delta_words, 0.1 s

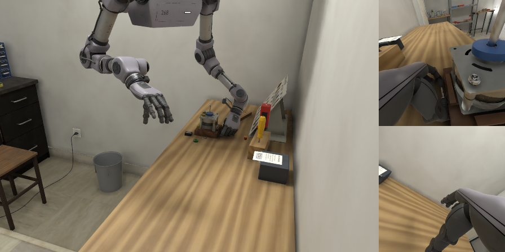R -100 371 866, 18 93 -31, 73 -34 -60, 96, tips 15 -12 123, 26 105 124, 5 106 125, -16 106 122, -40 102 103. L 189 660 1352, -43 90 10, 9 -6 99, 16, tips 16 -24 108, 23 -66 109, 5 -44 69, -11 -41 61, -27 -38 55. Base. Camera 658, 1 41 91, 100 -3 0

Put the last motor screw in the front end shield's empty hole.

L right 2 up 1 close 3t500498500i500503499m500500500r500500500l500500500 B500500500
